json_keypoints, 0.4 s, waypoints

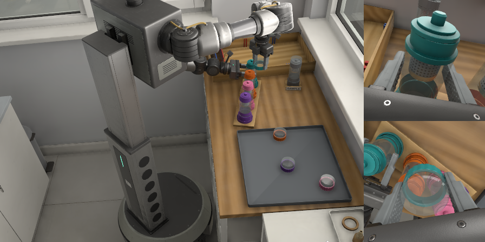R 561 -209 210, 0 1 -100, -9 -100 -1, 56. L 611 -126 103, 68 -71 -16, -72 -69 0, 55. Base. Camera -691 -1180 1305, 45 59 -68, 74 -67 -9
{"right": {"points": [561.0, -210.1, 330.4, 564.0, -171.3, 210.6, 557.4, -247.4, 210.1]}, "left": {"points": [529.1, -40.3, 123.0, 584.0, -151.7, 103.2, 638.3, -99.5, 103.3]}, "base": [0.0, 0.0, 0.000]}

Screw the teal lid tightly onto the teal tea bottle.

{"right": {"points": [602.4, -131.9, 317.8, 602.0, -98.1, 197.9, 602.7, -164.8, 197.7]}, "left": {"points": [528.8, -40.5, 123.3, 585.4, -150.2, 103.6, 636.1, -101.5, 103.7]}, "base": [-0.1, 0.0, 0.000]}
